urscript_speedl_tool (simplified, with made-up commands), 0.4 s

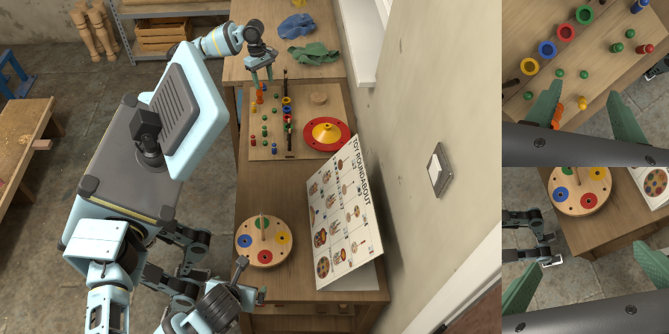R -87 934 362, 12 84 53, 97 1 -23, 110. L -11 987 1208, 14 97 -22, -82 -1 -58, 54. Base. Camera 1190, -5 78 62, 100 6 0

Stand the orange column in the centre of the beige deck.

right: speedl(in_tool([0.000, 0.000, 0.000, 0.00, 0.00, 0.00]), a=5)
right: rq_move(0)
left: speedl(in_tool([-0.196, -0.069, 0.036, -0.23, 0.01, 0.86]), a=5)
left: rq_move(129)
set_base([0.000, 0.000, 0.000])
